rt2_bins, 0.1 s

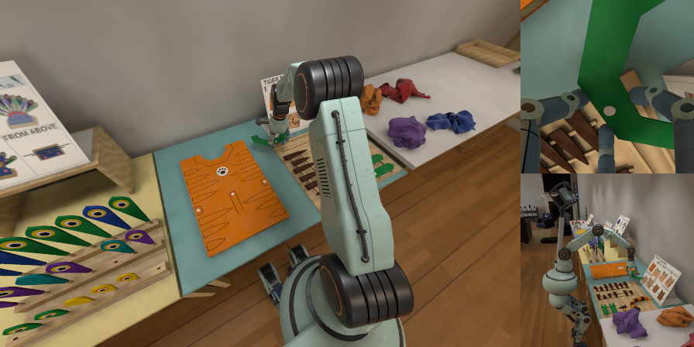R 544 -186 75, 1 0 -100, 48 -88 1, 45, tips 0 -29 146, 29 17 146, -25 13 146. Base. Head -28 55. Camera 39 176 692, 50 -27 -82, -47 -88 0

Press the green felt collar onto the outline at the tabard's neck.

0 131 147 128 128 128 128 200 128 128 128 128 128 128 128 128 128 128 128 128 128 128
